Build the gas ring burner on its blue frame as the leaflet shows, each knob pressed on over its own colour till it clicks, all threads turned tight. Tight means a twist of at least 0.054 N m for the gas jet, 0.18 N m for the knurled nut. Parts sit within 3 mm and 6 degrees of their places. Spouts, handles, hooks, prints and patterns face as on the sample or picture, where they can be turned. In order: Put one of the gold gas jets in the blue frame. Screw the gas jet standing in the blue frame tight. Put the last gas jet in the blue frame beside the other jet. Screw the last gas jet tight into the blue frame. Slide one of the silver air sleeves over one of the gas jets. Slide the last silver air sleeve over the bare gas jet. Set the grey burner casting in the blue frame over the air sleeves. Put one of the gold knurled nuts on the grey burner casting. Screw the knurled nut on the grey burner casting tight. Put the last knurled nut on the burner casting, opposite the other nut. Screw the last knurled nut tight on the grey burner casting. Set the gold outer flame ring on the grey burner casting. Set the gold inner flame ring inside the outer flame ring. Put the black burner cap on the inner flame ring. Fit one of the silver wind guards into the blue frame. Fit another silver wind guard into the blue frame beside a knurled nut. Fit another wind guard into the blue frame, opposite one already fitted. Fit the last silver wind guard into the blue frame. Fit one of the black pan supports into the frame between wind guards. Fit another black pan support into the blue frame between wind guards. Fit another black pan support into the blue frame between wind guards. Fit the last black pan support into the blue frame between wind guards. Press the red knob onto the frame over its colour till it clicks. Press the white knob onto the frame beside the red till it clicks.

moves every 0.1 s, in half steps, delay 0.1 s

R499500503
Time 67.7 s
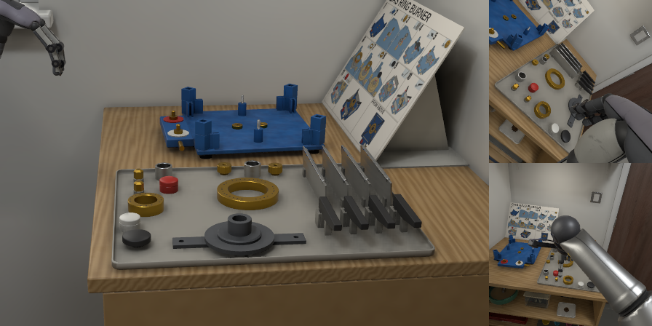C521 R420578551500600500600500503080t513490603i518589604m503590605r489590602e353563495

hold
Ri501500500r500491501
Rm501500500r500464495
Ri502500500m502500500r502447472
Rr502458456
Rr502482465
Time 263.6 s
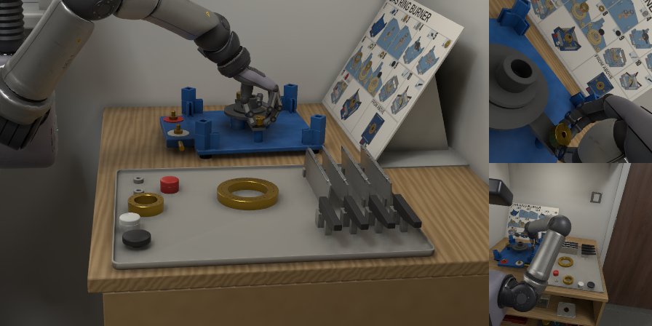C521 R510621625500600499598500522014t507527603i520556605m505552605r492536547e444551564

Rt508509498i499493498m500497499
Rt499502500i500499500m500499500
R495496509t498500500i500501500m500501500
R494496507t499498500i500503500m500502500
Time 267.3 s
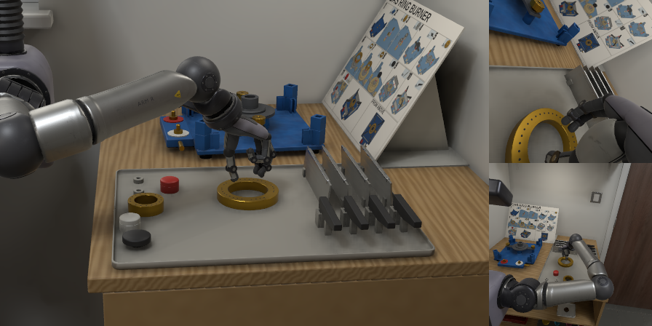C521 R505626566502600501585498552035t512516605i520563606m506564605r492534555e424596513

hold
hold
Rt500497500i500504499m500501500
Rt500484500i500518498m500511500r499500507
Rt498467495i499534492m499524497r498512530
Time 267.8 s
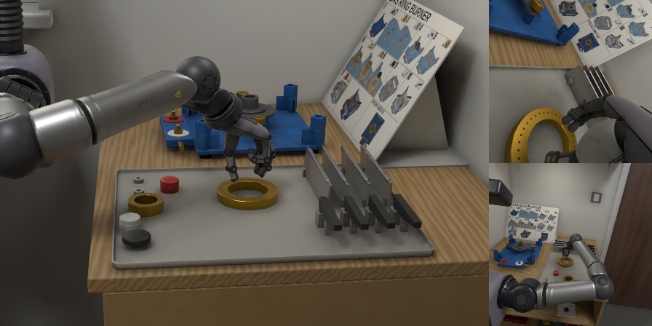C521 R505625566502600501585498552044t512511605i520569605m506567605r492533557e424596513

Rt500461487i498538487m498538490r497548540
Rt500470485i498528486m498533488r498573523
Rr500559503
Rt501493494i500506496m499510494
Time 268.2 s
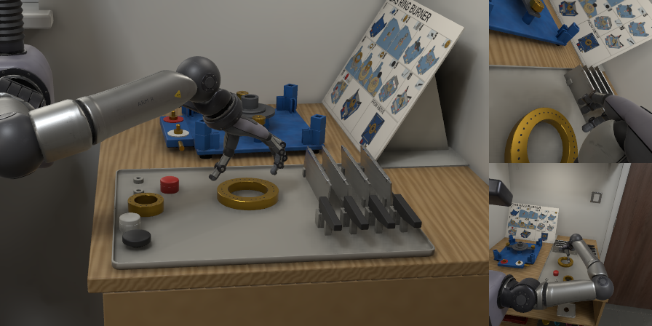C521 R505625566502600501585498552080t512472592i518608591m504606594r489598595e424596513

Rt501497497r501513493
Rt501500500i500499501m500499501r500502500
R499508503t500504504i500494505m500495504r500498503
R499520503
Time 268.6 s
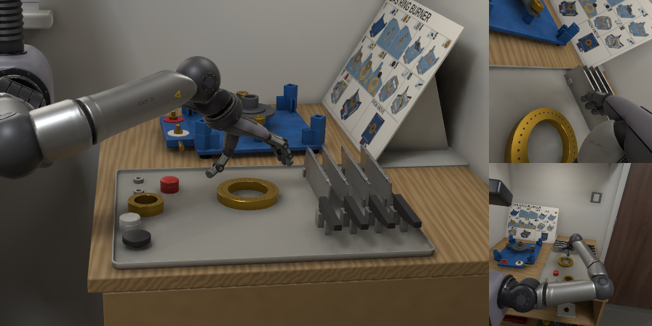C521 R505626566502600501585498552080t513471591i518608592m503607594r490607591e424596513

R498534501t500504503i500496503
R498544501t500504502i500497501m500498500
R498542501t500498498i500499500m500499500
R499534503t500501501i500498501m500499501
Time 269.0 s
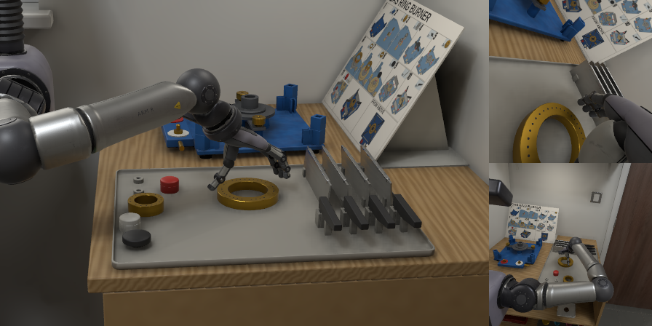C521 R504631566501600501585498552080t513475594i518603595m503604596r490605593e423598513

R499522503t500510505i500493504m500496502
Rt501521510i500487506m500493503
Rt500498499i500503499m500502499
hold
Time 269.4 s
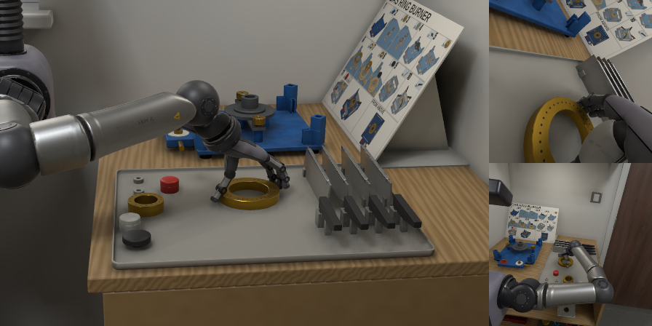C521 R504635566502600500585498552080t513481598i518599598m503600598r490605593e423600513

Rt500492495i500507496
Rt500496498i500502499
Rt500503503i500493505m500494505r500493505
Rt500511507i500487509m500488508r500487508
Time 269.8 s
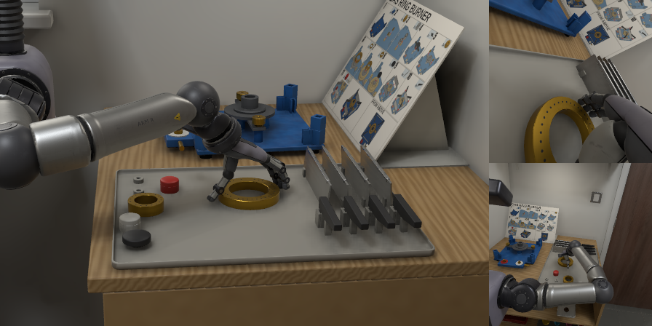C521 R504635566501600501585498552080t513475595i518603596m503603597r490603594e423600512

R501500502t500511506i500486508m500488507r500487508
Ri500497501m500494503r500494503
Rt500501500i500492503m500500499
Rt500503501i500491504r500498500
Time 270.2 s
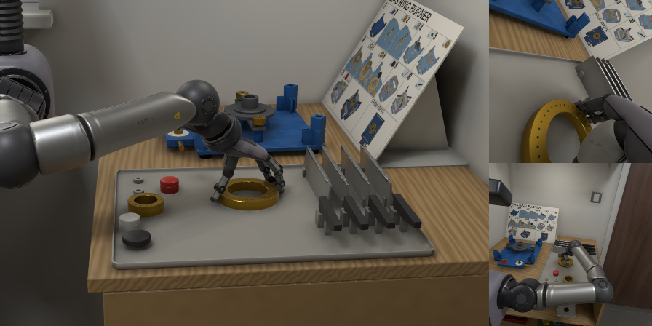C521 R505635566502600501585498552080t513479598i518597601m503595603r490593601e423600513

hold
R498504501i499493502m500499500r500499500
R498502501t500502500r500501500
hold
hold
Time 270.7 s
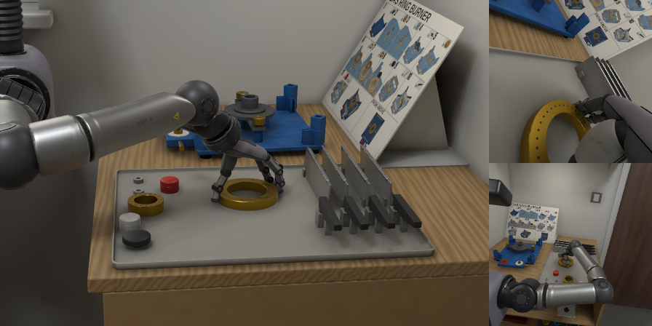C521 R505635566503600501585497552080t513481598i518596601m503595602r490592601e423600512

hold
Rt498501500r500499500
R500500500
Ri500493502
Rt499502501
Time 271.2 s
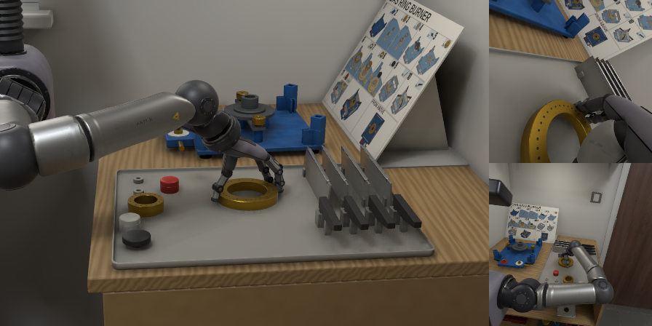C521 R504634566502600501585497552080t513481598i518596601m503595602r490592601e423600512

Rt500503502i500493503
R499498503t500505502i500492503m500499500
hold
R498496501t499507503i499492503m500498501
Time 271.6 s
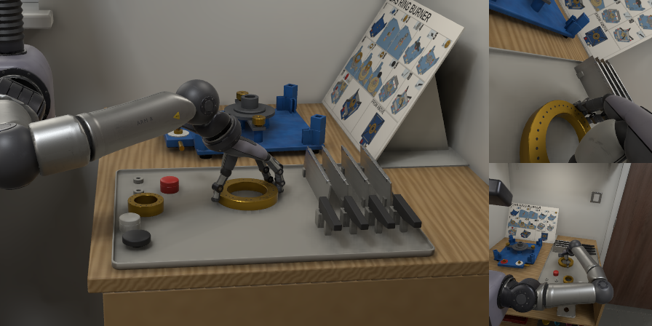C521 R505634566502600501585498552080t513481599i518595601m503594602r490592601e423600512

R498490501
R498486501t500509503i499490503r500499500
Rt500511503m500498500
hold
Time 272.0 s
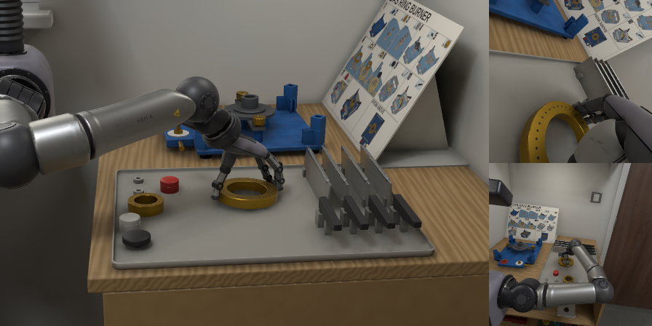C521 R504633566502600501585498552080t513482599i518594602m503594602r490592601e423600512

Rt499510503i499491503m500495501r500498501
Rt499511503r500497501
hold
hold
R500484504
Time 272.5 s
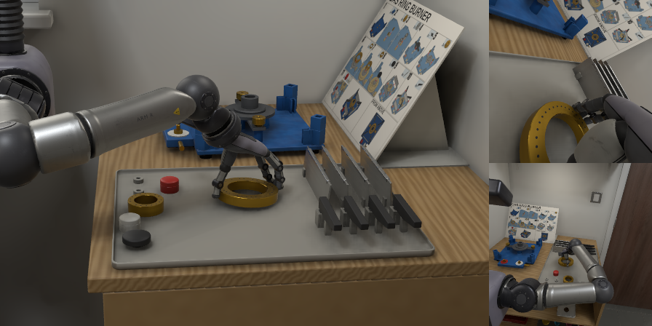C521 R504633566502600501585498552080t513484600i518593602m503595602r489592601e423599513

R499472509
R500458526500498500500t497510503m501494501r501496501
R500456546501494502500t500512503i500486503m501492503r500494502
R501456574500488500500t501511502i500494501r500497502
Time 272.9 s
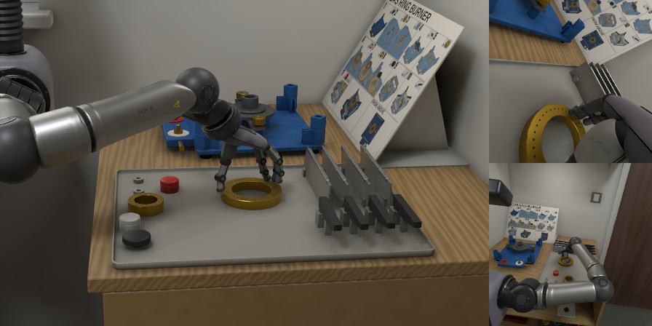C521 R504628568502600501585498553080t512493603i517582606m503589603r490589601e424595514

R499458594502486499500t501491498i501510497m500502501r500502500
R499460609502484499500t500491499
R498466598502486499500
R499478564m500501500
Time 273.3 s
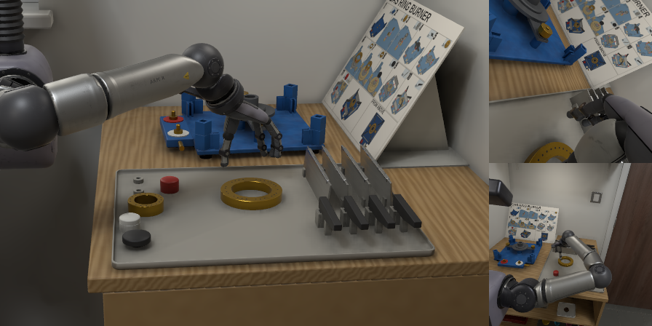C521 R505622581502600501581498559080t512491603i517582606m504589605r490589602e429586518

R499490529502496499500
hold
hold
hold
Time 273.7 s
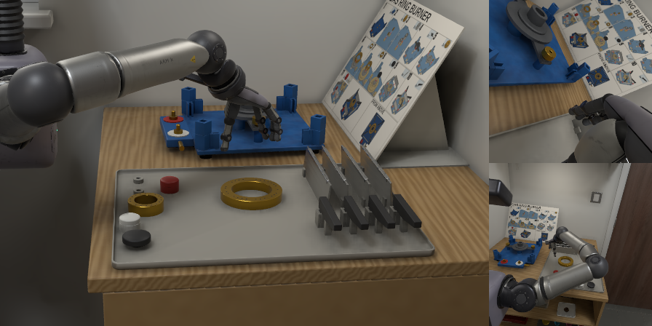C521 R505619589502600502579497562080t512490603i518586605m504590605r490590602e432581521

hold
hold
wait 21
R500500489498502501500t500499500i500503499m500501500r500501500
R502504473498504501500t500491496i500511494m500509495r500510495
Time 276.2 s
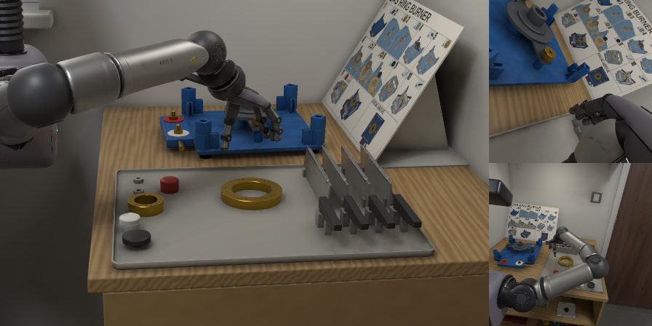C521 R505619589502600503579497562080t512490603i518587605m504590605r490590602e432581521

R504508448498508501500t500485492i500517490m500515491r500514491
R506512428500510500500i500516490
R507516414500514500500t500493495i500511492r500507495
R506520413498514501500i500506495m500502498
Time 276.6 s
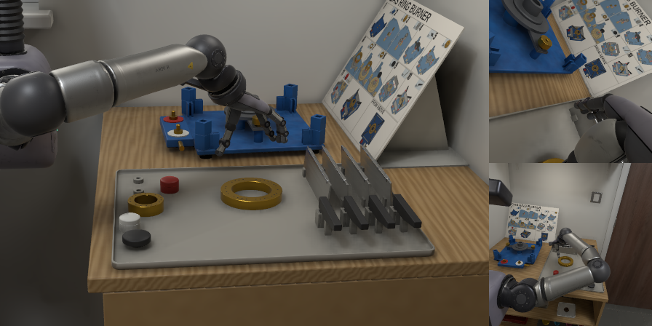C521 R505621580502600502581498558080t512476596i518602598m504604597r490603594e428587517

R504522427498512501500t499499498i500503496e477558477
R503524446498508501500t500499499
R503518471t501500499i500500498
Ri500499500
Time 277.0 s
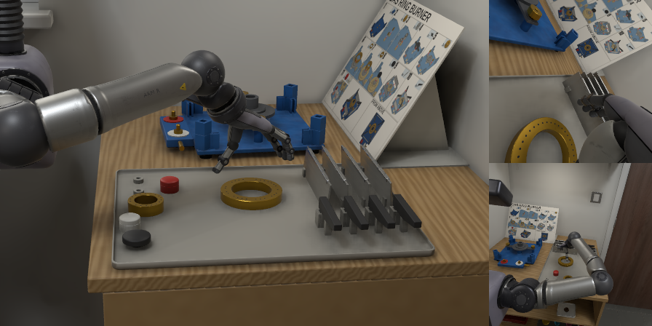C521 R506625568501600502585498553080t512474594i518605594m504605596r490605593e425595514

R499502498
hold
hold
hold
R498510501t500499499i500499500r500499500
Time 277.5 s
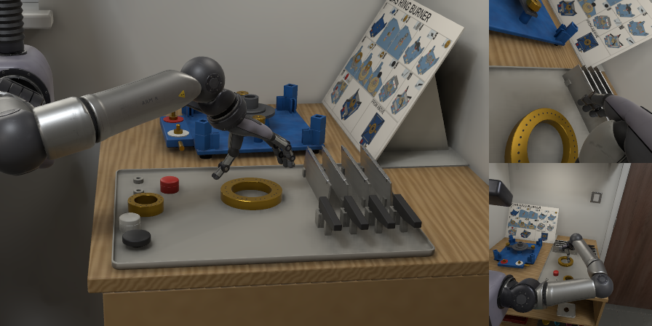C521 R506626566501600501585498552080t513474594i518604595m504605596r490605593e425595514

R498524501t500504502i500496502m500498501
R497538499t500500501i500499500m500499500
R498544501t500504503i500497502m500498501
R498540501499500498500t500509505i500494503m500497501
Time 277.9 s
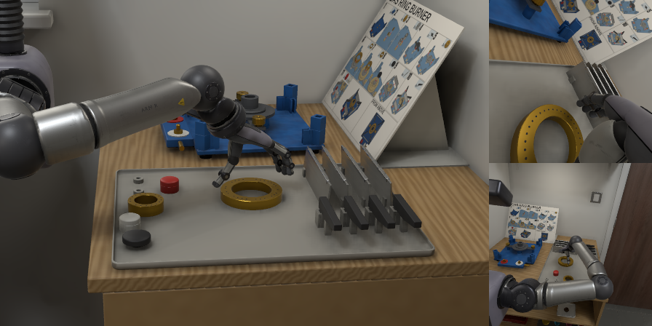C521 R506631566501600501585498552080t513476595i517601596m504603596r490604593e424597513

R499532503t500513506i500492504m500495502
Rt500496498i500505498m500502500
Rt500492496i500508496m500504499
R501504502t500491495i500507496
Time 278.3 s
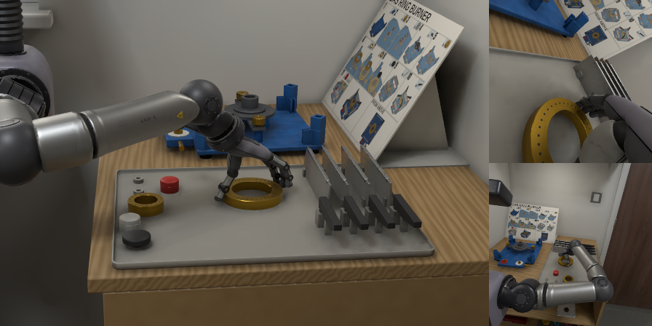C521 R506635566502600501585498552080t513478596i517602596m504603597r490604593e424599513

Rt500496497i500502498
Rt500499500
Ri500499501
Rt500506504i500492506m500491506r500493505
R500500500t500512507i500489508m500487508r500489508
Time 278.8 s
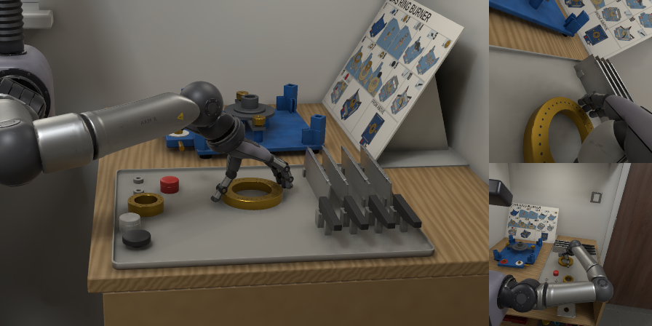C521 R506635566502600501585498552080t513475596i518602596m504602598r490603594e424599513

Rt500511506i500487508m500487507r500489507
R498502501t500506503i500497501m500499500r500495503
Rt500500499i500495502m500500499r500496502
R499504503t500503500i500493502m500499499r500499500
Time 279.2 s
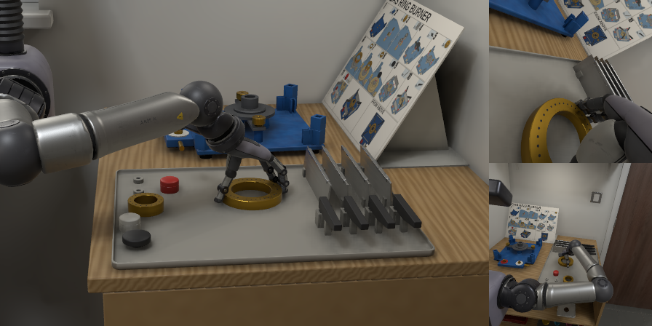C521 R506635566503600501585497552080t513480599i518598600m503596602r490594600e424599513

R501502502t500505501i500492502m500497500
Rt499503501i500497501m500499500
Ri500496500
R499500503i500496501m500498501r500501500
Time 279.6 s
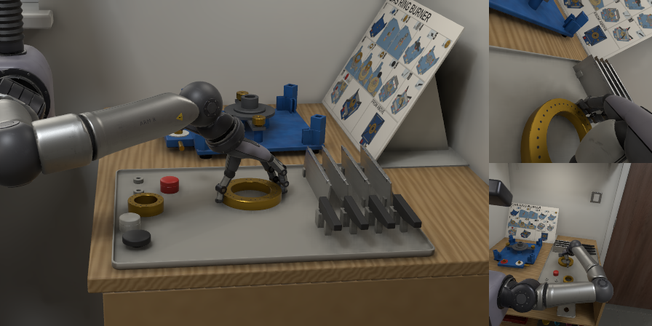C521 R506635566503600501585497552080t513482599i518596601m503595602r490593600e423599513

Rt499506503i500492504m500494503
Rt500507503m500493503
Rt500508503i499492503r500499500
Ri499491503m500495501
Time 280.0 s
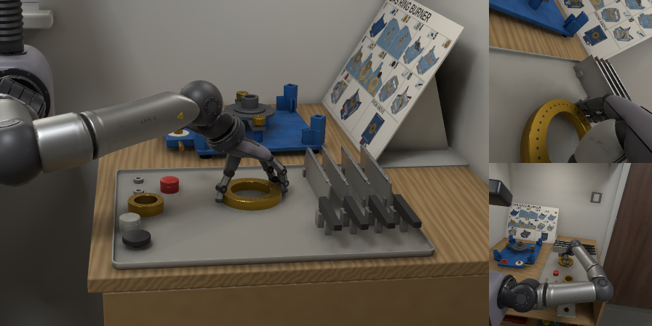C521 R506635566502600501585497552080t513482599i518596601m503594603r490594600e424599513

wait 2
R500500500t499512504i499489504m500492502
Rt499514504i499487504r500499501
R500498500t499515505m501491502
Rt500516504i499487504r500498501
R501498502r500497501
hold
R499496503
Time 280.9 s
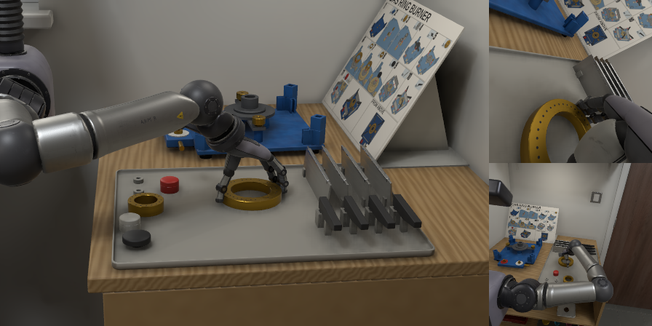C521 R506634566502600501585498552080t513483600i518594601m503594604r489593601e424599513

R499494503
R499488503t498515504
R499484503
R499484503
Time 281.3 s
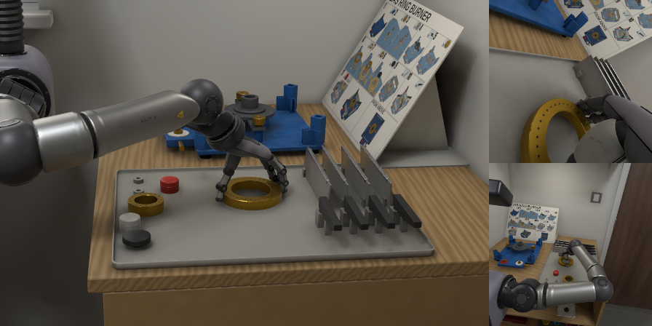C521 R506633566502600501585498552080t514483600i518595601m503594604r489592601e424599513

hold
hold
Rt497515504r501497501
hold
hold
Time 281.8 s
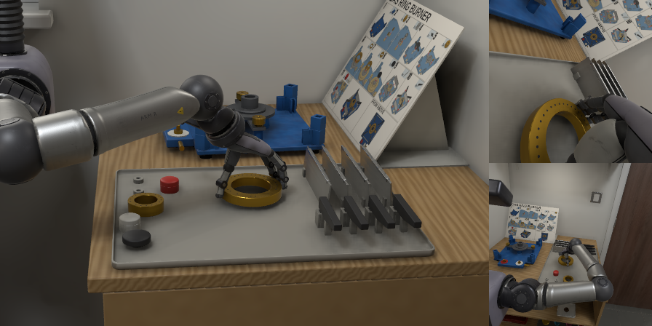C521 R506633566502600501585498552080t514483600i518595601m503594604r489592601e424598513

R500484504
R498472512498498501500
R499460529498496501500
R498456551498492501500t497515504i499488504r500496501
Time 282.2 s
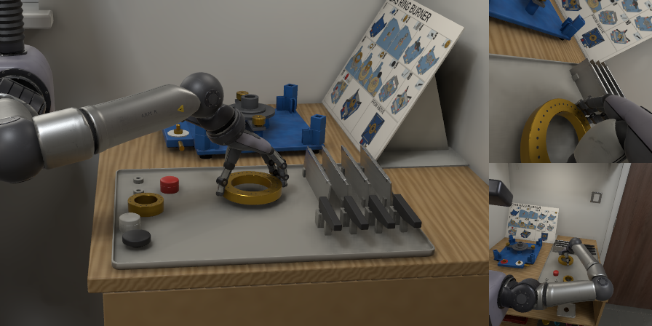C521 R506630567502600501585498553080t513483600i518594601m503594604r490592601e425596514

R498456577500490500500
R498456597500486500500
R497458610499484498500e546432541
R496458614499482498500e549434549
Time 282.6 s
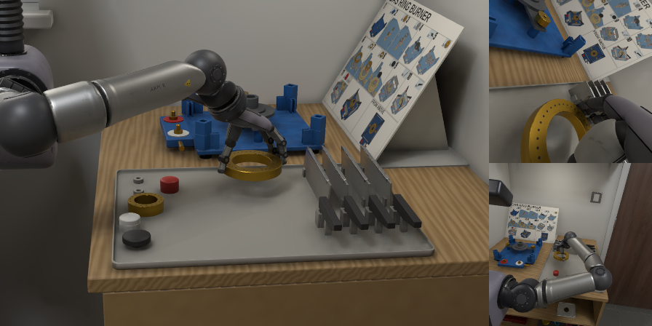C521 R506623579501600500581499558080t512483600i518595601m503594604r489592601e431585519

R495458617499482498500
R495458617500484500500
R495460617500484500500
R495462617500484500500
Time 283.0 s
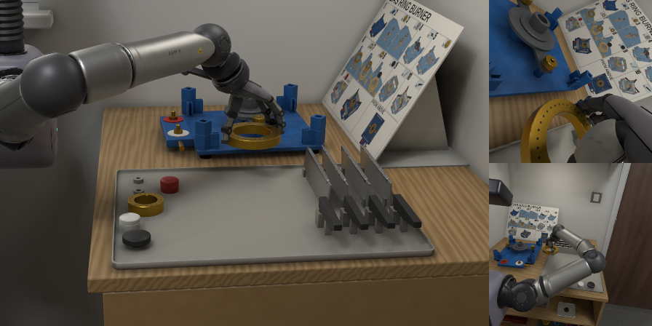C521 R506616599502600500575499566080t512483600i518595601m503594604r489592601e439574529

R495464617500482500500
R496466619500482500500t499515504i499489504r501495502e545464576
R496468619501482497500
R496470619501482497500
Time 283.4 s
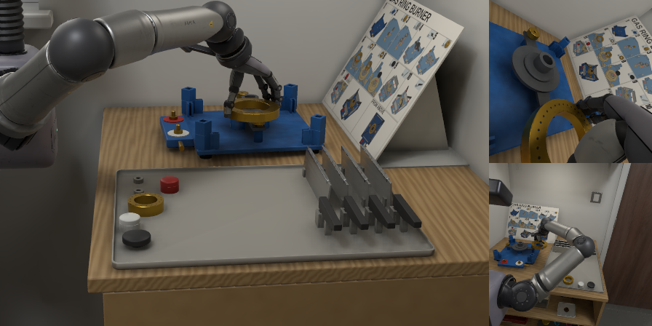C521 R505611616502600499569499572080t512483600i518595601m503594604r489592601e445567539

R497470616501484497500
R496472613500484500500t499514504r501494502
R497486599500486500500
R497506584500488500500e529500564
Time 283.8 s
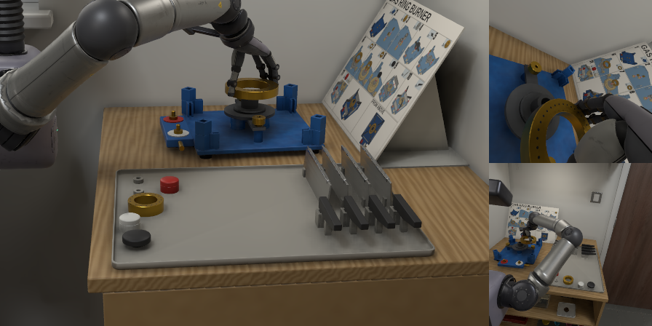C521 R505607635502600500562499579080t513483600i518595602m503594604r489592602e452563553

R497532560499492498500t498514504r501493502e526510541
R497550538499494498500e521514524
R497554519
R497548508
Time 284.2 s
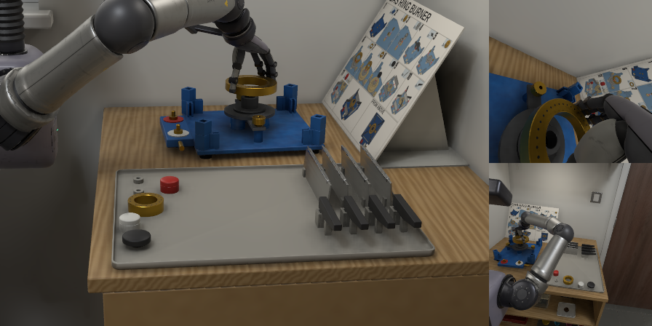C521 R505612647503600499557499582080t513482600i518595602m504594604r489591602e457564562

R498530501
R496514502
hold
R498498501
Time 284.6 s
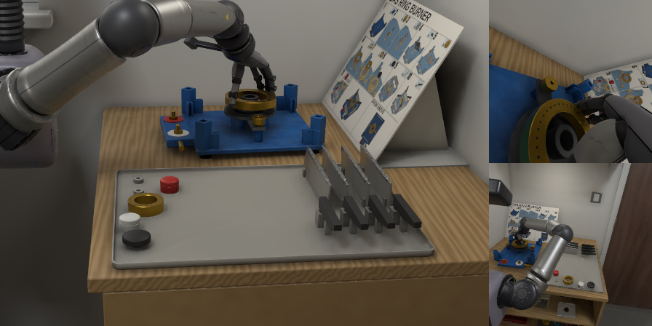C521 R505617648503600499556499583080t513482600i518595602m504594604r489591602e457565563

hold
Rt497515504i499490504
R498500501
R496504502501500497500
R497508503
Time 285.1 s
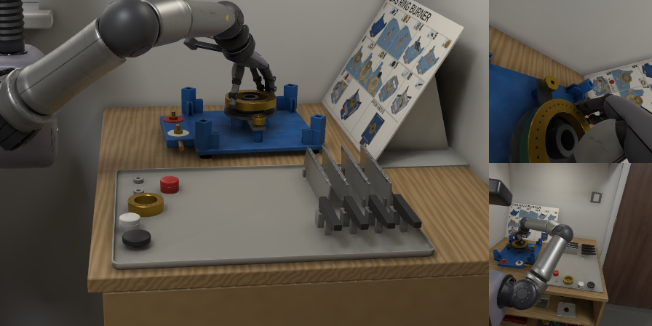C521 R505618648503600499556499583080t513482600i518595602m504594604r489591602e457565563

R499508503
R498510501
R496512502
R496512502
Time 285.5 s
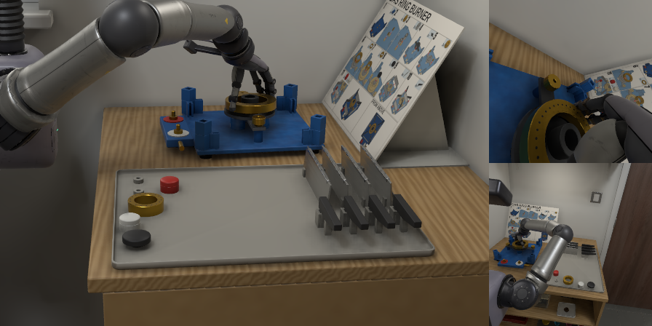C521 R505619648504600500556498583080t513482600i518595602m504593604r489591602e457565563

hold
hold
Rt496514504r501493502
hold
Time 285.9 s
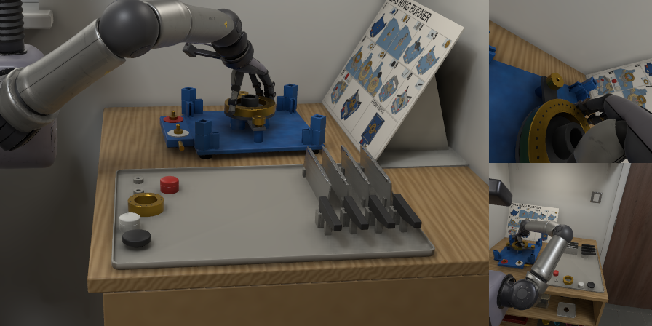C521 R505621648504600500556497583080t513482600i518595602m504593604r489591602e458565562

hold
Rt498507503i499495502m500496501r501496501
Rt501500500i500501500m500501500r500500499
R500498500t501500499i500502499m500502499r500502499
Rt500499499i500503498m500503498r500503499
Rt499497498i500503498m500503497r500504498
R499498503t502494496i500508494m500507495r500509494
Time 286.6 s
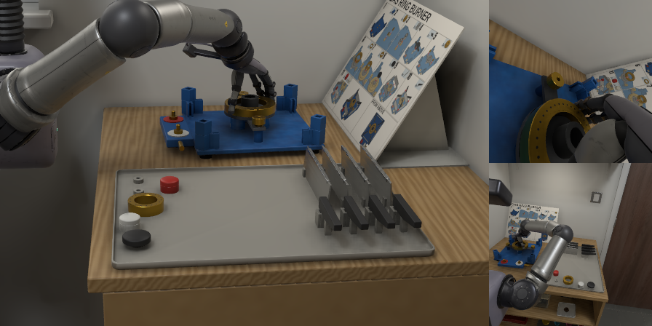C521 R505621648504600500556498583080t513480598i518598600m503596602r489594601e458565562

Rt498494495i500506495m500507495
Rt499499498i500503497r500506495
Rt499501500i500499500m500501499
R498490501
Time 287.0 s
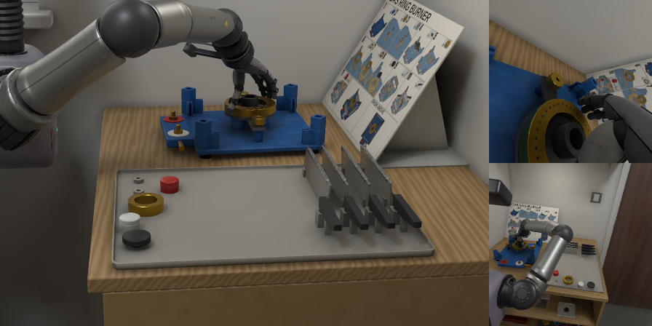C521 R505621648504600500556498583080t512475594i518604595m503603597r489602595e458565563

R498474501t500501501
R498458501
R498448501
R498456501
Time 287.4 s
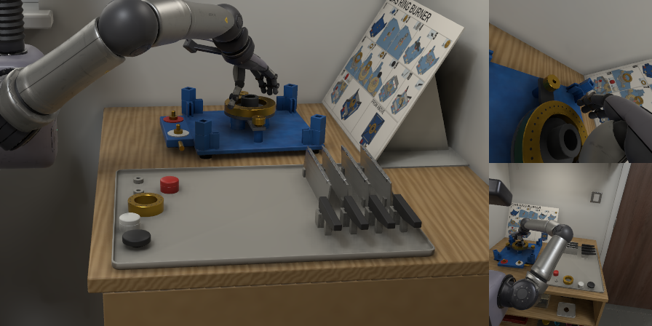C521 R505617648504600500556498583080t512476596i518603596m503603598r489603594e457564563

hold
hold
R499496503
hold
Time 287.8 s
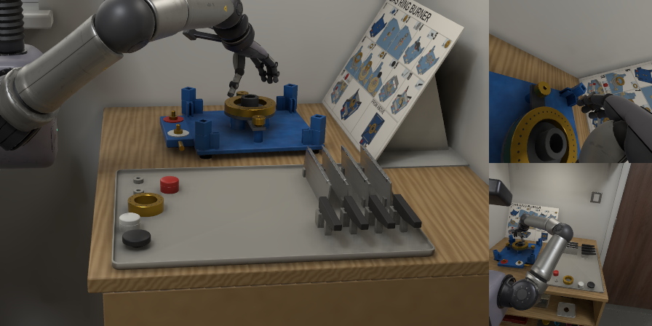C521 R505612648504600500556498583080t512476596i518603596m503603598r489603594e456563563

hold
B499500500
B491502500
B476505500
B461508499
